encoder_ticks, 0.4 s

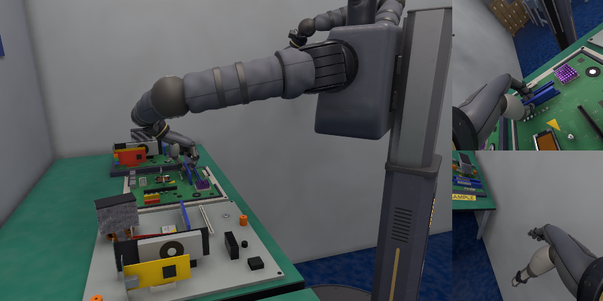R joints 3 126 1 122 101 -44 39, 460 -353 293, 0 0 -100, 100 0 0, 96, tips 15 -12 123, 21 106 124, 4 106 125, -13 107 122, -28 104 102. L joints 79 43 -96 71 129 -83 -106, 509 217 38, -5 -8 -100, 59 80 -9, 7, tips 16 -36 123, 25 -58 125, 9 -58 124, -10 -43 56, -22 -42 51. Torso joints 664. Base. Camera -202 921 388, 59 -76 -29, -80 -60 -3
2087,3487,2064,3436,3201,1546,2491,96,15,-12,123,21,106,124,4,106,125,-13,107,122,-28,104,102,2945,2533,960,2852,3513,1098,846,7,16,-36,123,25,-58,125,9,-58,124,-10,-43,56,-22,-42,51,664,0,0,2048

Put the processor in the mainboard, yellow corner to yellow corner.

2087,3487,2063,3436,3200,1546,2491,96,15,-12,123,21,106,124,4,106,125,-13,107,122,-28,104,102,2945,2533,959,2851,3513,1098,845,11,16,-35,124,24,-59,125,8,-60,125,-10,-41,62,-21,-40,55,664,0,0,2048
